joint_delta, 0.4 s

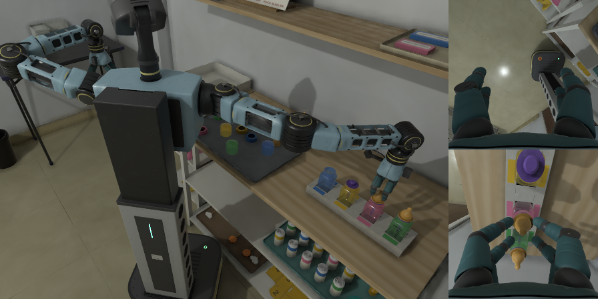R joints 92 126 -91 48 89 -90 -45, -30 -780 162, 0 0 -100, 84 -55 0, 29, tips 19 -22 131, 19 23 131, -19 22 131, -19 -23 131. L joints 21 107 -2 128 -65 95 -54, 328 340 290, 0 0 -100, 0 -100 0, 112, tips 19 66 131, 19 -66 131, -19 -66 131, -19 66 131. Torso joints 721. Base. Camera -808 -388 893, 77 13 -62, 17 -99 0

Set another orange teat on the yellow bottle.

R472587560772511453775501t500499501i500500500m500501500r500500500 L499500501500500500500500 B500500500
